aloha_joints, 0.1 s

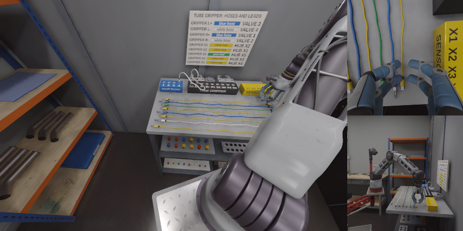R joints 59 49 74 10 64 -40, 653 -541 42, 8 18 -98, 91 -40 0, 16, tips 18 -17 144, 18 15 143, -18 13 143, -18 -14 144. Torso joints 410. Camera 287 166 500, 64 -20 -74, -30 -95 0
[1.031, 0.855, 1.288, 0.182, 1.121, -0.705, 0.12, 0.018, -0.017, 0.144, 0.018, 0.015, 0.143, -0.018, 0.013, 0.143, -0.018, -0.014, 0.144, 0.410]

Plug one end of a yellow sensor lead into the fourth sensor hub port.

[1.040, 0.883, 1.285, 0.216, 1.118, -0.726, 0.19, 0.018, -0.021, 0.146, 0.018, 0.021, 0.146, -0.018, 0.021, 0.146, -0.018, -0.021, 0.147, 0.410]
